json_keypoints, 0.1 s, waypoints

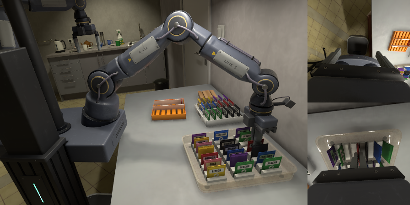R -32 -746 65, 0 0 -100, -98 -22 0, 4. L 377 -1 381, 0 0 -100, 0 -100 0, 110. Base. Camera -605 -508 500, 89 17 -41, 13 -99 -11
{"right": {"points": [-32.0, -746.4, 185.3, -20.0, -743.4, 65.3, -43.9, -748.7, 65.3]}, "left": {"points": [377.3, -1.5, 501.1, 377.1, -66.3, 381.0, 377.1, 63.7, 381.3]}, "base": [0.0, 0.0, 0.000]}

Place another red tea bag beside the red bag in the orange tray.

{"right": {"points": [-28.2, -744.0, 241.3, -15.8, -740.9, 121.3, -41.0, -746.5, 121.4]}, "left": {"points": [378.0, -1.5, 500.9, 377.8, -66.4, 380.8, 377.8, 63.6, 381.0]}, "base": [-0.2, -0.1, 0.000]}
